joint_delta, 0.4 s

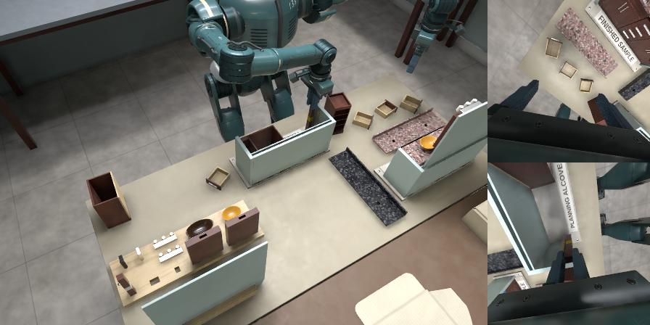R joints 107 9 -103 108 -77 76 5, 340 34 178, 0 0 -100, -100 -1 0, 15. L joints 107 79 -91 105 98 -103 58, 395 412 260, 0 -1 -100, 50 -86 1, 110. Torso joints 379. Base. Camera 1007 -590 1039, -52 28 -81, 47 88 0

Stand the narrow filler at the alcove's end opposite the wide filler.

R491494492493489493499495
